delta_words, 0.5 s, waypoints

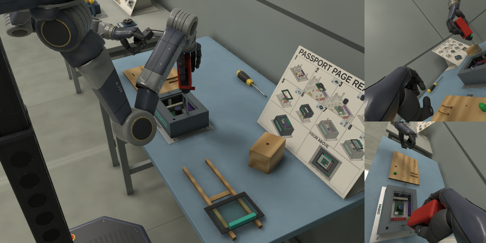R -29 610 1102, 0 100 -1, 8 1 100, 36, tips 15 20 124, 21 70 126, 4 71 126, -12 66 122, -28 65 109. L -199 694 1448, 63 74 -22, -70 67 24, 7, tips 18 -31 106, 18 -63 108, 6 -43 74, -10 -41 66, -21 -39 60. Base. Camera 845, -3 59 81, 100 6 0

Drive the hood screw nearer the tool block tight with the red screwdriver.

R down 6 near 1 tipaway 0 close 15t502539486i499477493m500487496r501494498l500500500 L right 0 open 1t500500500i500500500m500500500r500500499l500500500 B500500500
